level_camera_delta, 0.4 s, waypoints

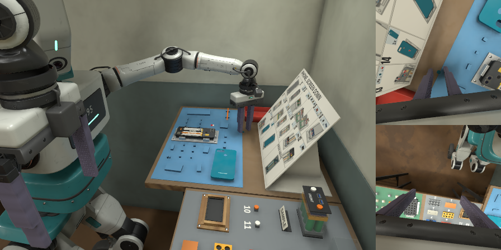R -192 283 282, 0 100 0, 14 0 99, 128. L 223 547 933, 0 100 0, -93 0 -38, 30. Base. Camera 568, -2 49 87, 100 3 0

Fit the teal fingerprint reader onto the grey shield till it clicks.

R499500500 L504500500500432500500 B500500500
